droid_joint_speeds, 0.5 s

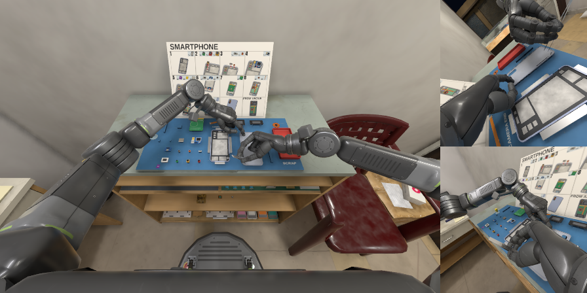R joints 65 65 -79 123 104 -27 28, 362 -73 80, -35 71 -61, 89 46 3, 3, tips 14 38 124, 23 55 125, 6 55 126, -10 43 56, -22 41 51. L joints 67 13 -60 63 95 -71 -58, 529 -37 15, -1 -16 -99, 9 98 -16, 0, tips 32 -78 94, 29 -110 121, 5 -40 64, -10 -37 59, -22 -37 55. Torso joints 291. Base. Head 0 50. Camera 88 -1 494, 61 0 -79, 0 -100 0

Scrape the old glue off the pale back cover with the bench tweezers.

[-0.04, -0.02, 0.01, -0.02, 0.05, -0.03, -0.10, 1.00, 0.000, 0.000, 0.000, 0.000, 0.000, 0.000, 0.000, 0.000, 0.000, 0.000, 0.000, 0.000, 0.000, 0.000, 0.000, 0.00, 0.00, 0.00, 0.00, 0.00, 0.00, 0.00, 1.00, 0.000, 0.000, 0.000, 0.002, 0.001, 0.000, 0.000, 0.000, 0.000, 0.000, 0.000, 0.000, 0.000, 0.000, 0.000, 0.000, 0.000, 0.000, 0.000, 0.00, 0.00]
